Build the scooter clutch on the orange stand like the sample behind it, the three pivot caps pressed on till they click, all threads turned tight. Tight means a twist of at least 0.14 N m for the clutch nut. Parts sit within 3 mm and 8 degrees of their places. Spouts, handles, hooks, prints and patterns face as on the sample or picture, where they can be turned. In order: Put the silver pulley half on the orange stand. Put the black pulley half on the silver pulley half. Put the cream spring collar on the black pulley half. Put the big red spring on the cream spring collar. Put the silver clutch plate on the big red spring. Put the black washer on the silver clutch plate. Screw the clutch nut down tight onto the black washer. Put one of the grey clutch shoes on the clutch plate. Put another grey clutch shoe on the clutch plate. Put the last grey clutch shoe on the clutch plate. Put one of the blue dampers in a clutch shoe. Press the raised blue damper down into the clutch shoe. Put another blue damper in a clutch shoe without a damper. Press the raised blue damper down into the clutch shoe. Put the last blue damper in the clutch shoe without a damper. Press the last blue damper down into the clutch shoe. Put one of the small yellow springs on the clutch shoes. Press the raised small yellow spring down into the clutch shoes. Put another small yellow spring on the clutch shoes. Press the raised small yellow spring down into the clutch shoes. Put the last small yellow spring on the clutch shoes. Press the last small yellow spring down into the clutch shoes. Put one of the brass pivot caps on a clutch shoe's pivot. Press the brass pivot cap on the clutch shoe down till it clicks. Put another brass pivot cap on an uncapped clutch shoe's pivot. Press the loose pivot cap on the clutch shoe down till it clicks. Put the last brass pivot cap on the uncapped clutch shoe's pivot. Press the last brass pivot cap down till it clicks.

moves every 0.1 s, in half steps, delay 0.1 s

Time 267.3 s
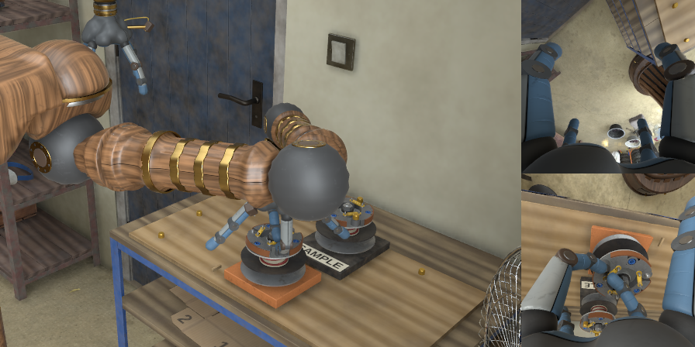C525 R515689568499600506482494598008t500483665i643500660m500511659r356500659e519599461 L405644699500600500586500449195t500610679i610500679m500390679r390500679e303590688

R497518497t500499500i504500496m503521516
R493506499t500496499m503527516
R489490505t500495499m503529516e507486517
R475472517t500496499m503529515e512474528
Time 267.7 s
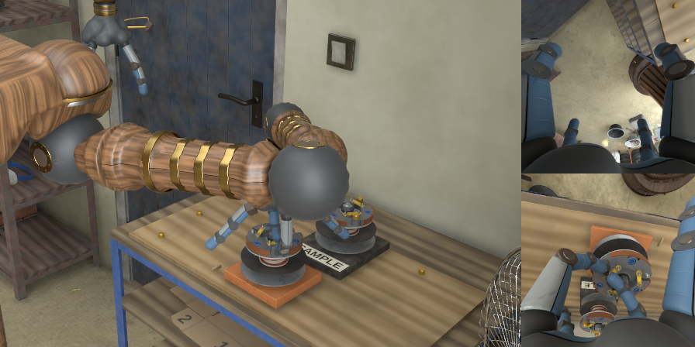C525 R515689567499600506482494598014t500481664i643500660m500515662r356500659e519598461 L406644699500600500586500449195t500610679i610500679m500390679r390500679e303590688

R455458532t500499499m501516506
R437460551497498499500m498505500
R424472561m497487491e539478592
R418490563497496499500m498485491e541486602
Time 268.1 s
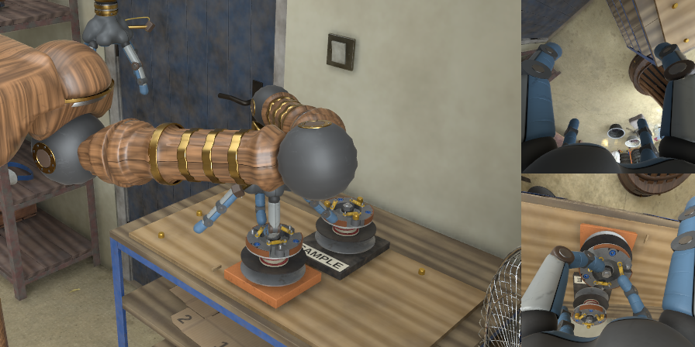C525 R504681576499600505481495598037t500479663i643500660m502536672r356500659e524592475 L405644699500600500586500449195t500610679i610500679m500390679r390500679e303590688

R416500564498496501500m498488492e539496612
R416508564e535504618
R418514563498498501500m500497498e531508624
R418522561e524512627
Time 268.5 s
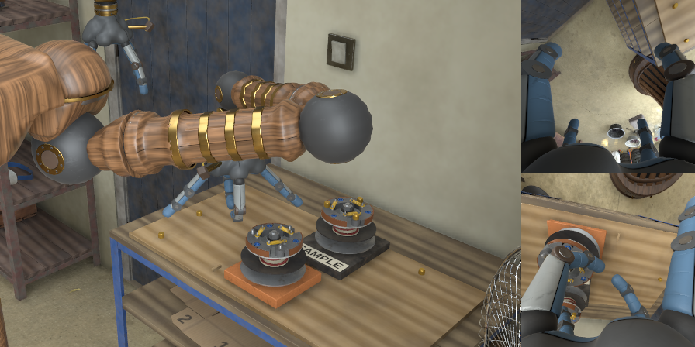C525 R487682591499600503480497598023t500479663i643500660m500522663r356500659e532591500 L406644699500600500586500449195t500610679i610500679m500390679r390500679e303590688

R418526561500496500500
R420528562500496500500
R424534561
R425540558500498500500e494536624
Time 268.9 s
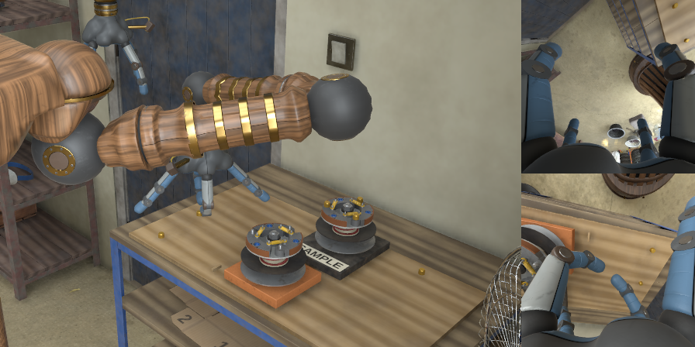C525 R469688605500600501478499598022t500479663i643500660m500521663r356500659e534596529 L405644699500600500586500449195t500610679i610500679m500390679r390500679e303590688

R426544556500496500500e484534624
R428550555e478542616
R432556551501498502500e476550602
R446558541e474550583
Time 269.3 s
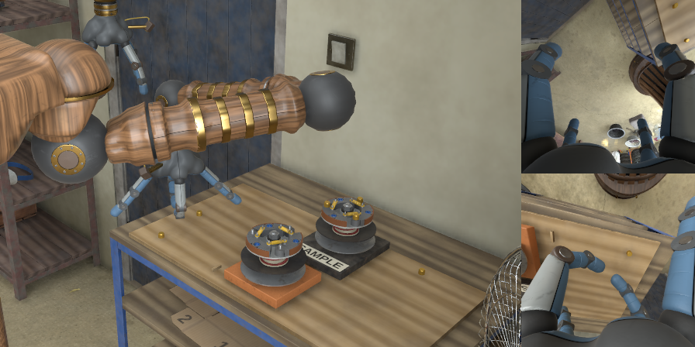C525 R453699618500600500476500597022t500479663i643500660m500521663r356500659e530605555 L405644699500600500586500449195t500610679i610500679m500390679r390500679e303589688

R461558530500498500500
R477548517
R488534507
R496518500
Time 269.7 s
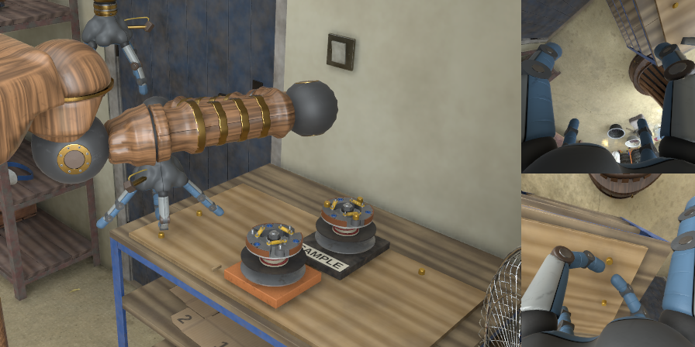C525 R445711624500600499475501597022t500479663i643500660m500521663r356500659e526613565 L405644699500600500586500449195t500610679i610500679m500390679r390500679e303590688

hold
hold
R499500498
hold
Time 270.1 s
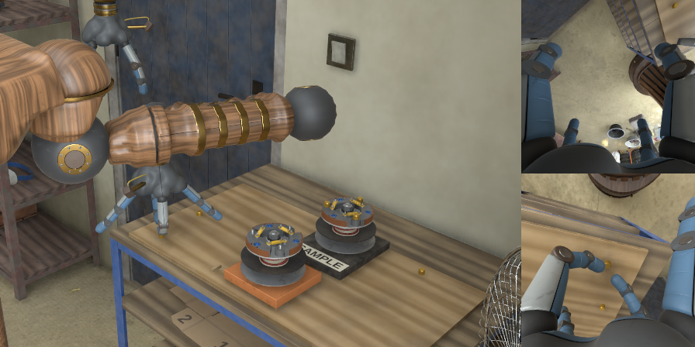C525 R445712624500600500475500597022t500479663i643500660m500521663r356500659e526614565 L405644699500600500586500449195t500610679i610500679m500390679r390500679e303590688

hold
hold
R501500497
hold
hold
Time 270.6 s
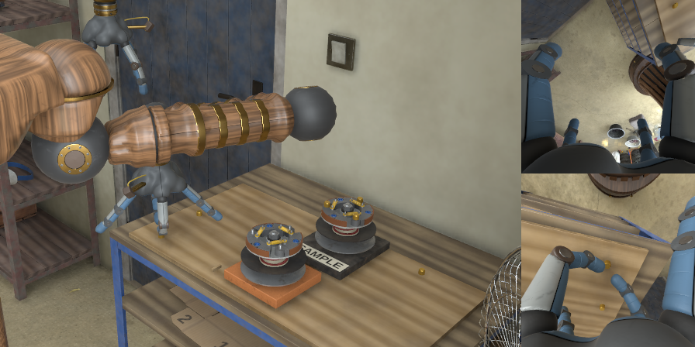C525 R445713624500600500475500597022t500479663i643500660m500521663r356500659e526614564 L405644699500600500586500449195t500610679i610500679m500390679r390500679e303590688

hold
R501504497
R501510497
R501516497
R500520496
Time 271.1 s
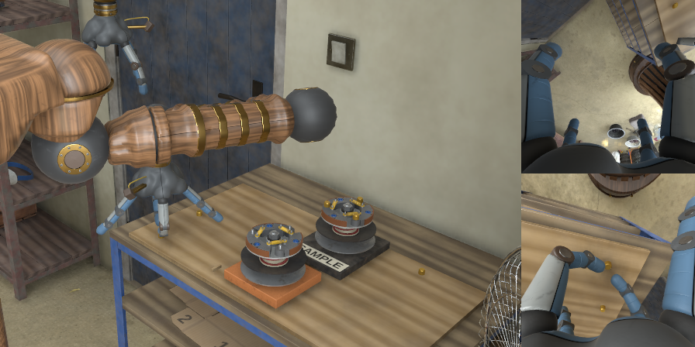C525 R446714624500600500475500597022t500479663i643500660m500521663r356500659e526615564 L405644699500600500586500449195t500610679i610500679m500390679r390500679e303590688

R501516497
R499510498
hold
R499502498
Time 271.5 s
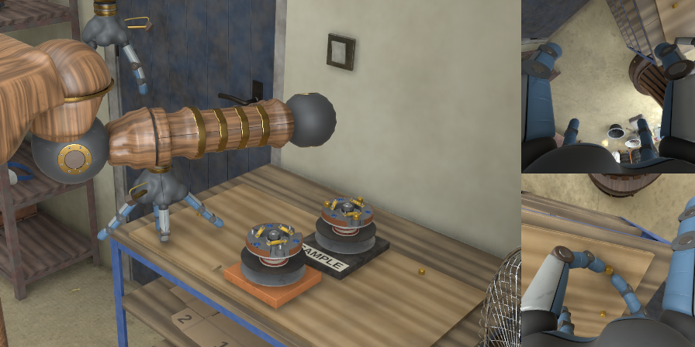C525 R446718623500600500475500597022t500479663i643500660m500521663r356500659e526617564 L405644699500600500586500449195t500610679i610500679m500390679r390500679e303590688

R499500498t500503500i503500497m500497500r498500498
Rt500505500m500495500
Rt500505500m500495500
Rt500505500m500495500
